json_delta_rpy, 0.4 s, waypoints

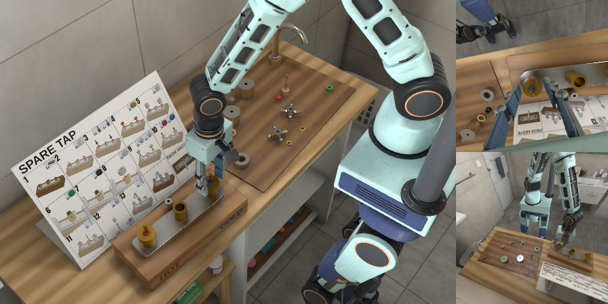R 355 287 128, 1 0 -100, -1 100 0, 52. Base. Camera -144 858 1126, 40 -51 -76, -79 -61 -1

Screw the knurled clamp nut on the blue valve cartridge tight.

{"arm": {"position": {"x": 0.6, "y": -0.8, "z": 0.0}, "rotation": {"roll": -0.3, "pitch": 0.4, "yaw": 10.0}, "grip": 0.22}, "base": {"forward": -0.1, "left": 0.2, "turn_left": 0.0}}
